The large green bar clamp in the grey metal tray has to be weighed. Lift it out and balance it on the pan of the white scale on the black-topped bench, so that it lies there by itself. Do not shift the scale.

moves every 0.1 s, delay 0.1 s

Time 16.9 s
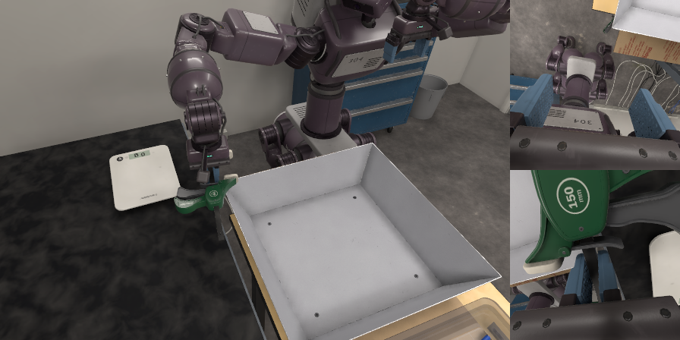C543 R467661411500600500401500487012e459604497 L608621493500600500407500464094e693589505

R445498523500517500500
R446500523500515500500
R446503523500513501500
R447506522499512500500
R451511521499510500500
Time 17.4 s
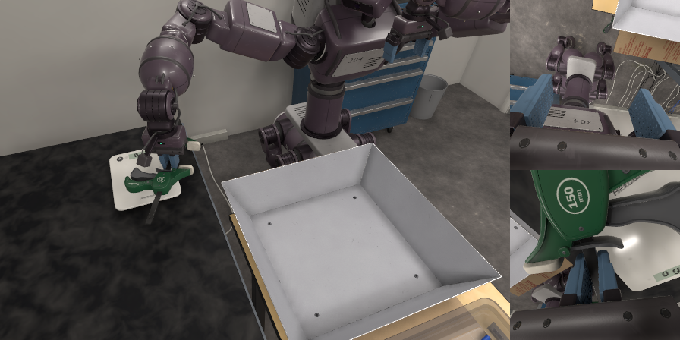C543 R440662423500600500401500512012e456600507 L608622493500600500407500464094e693589505

R457516518500508500500
R469518513
R480518508500502501500
R490513504
hold
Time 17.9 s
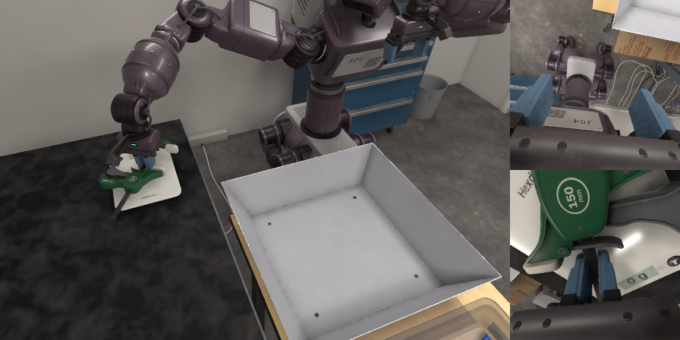C543 R425671430500600500402500520012e456601507 L608622493500600500407500464094e693589505

hold
R500499500
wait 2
R499501500
R497503500
R496504501
R496504501
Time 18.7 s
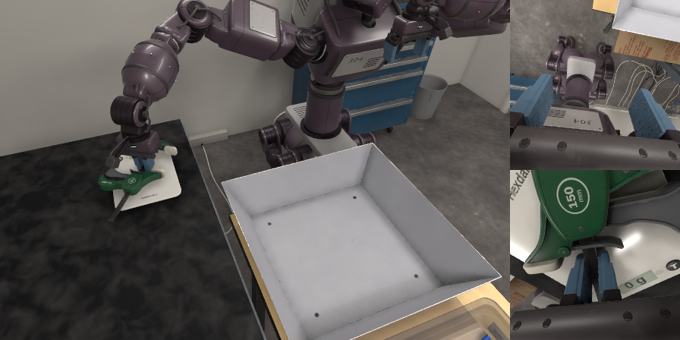C543 R424672430500600500402500520012e456601506 L608621493500600500407500464094e693589505

R496503501499500500500
R497504500
R498505500
R500505500
R500499501
